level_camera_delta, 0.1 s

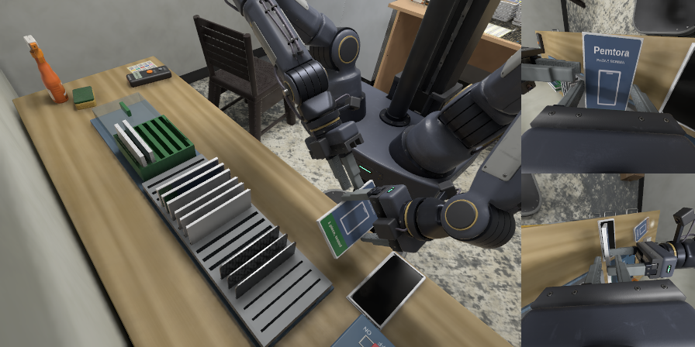R 195 475 421, 45 71 -54, 45 -71 -54, 24. L 208 514 364, -45 72 53, 46 69 -56, 85. Base. Camera 1449, 1 73 68, 100 -2 0

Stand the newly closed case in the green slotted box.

R490485512500500500500 L513522482487500489492 B500500500
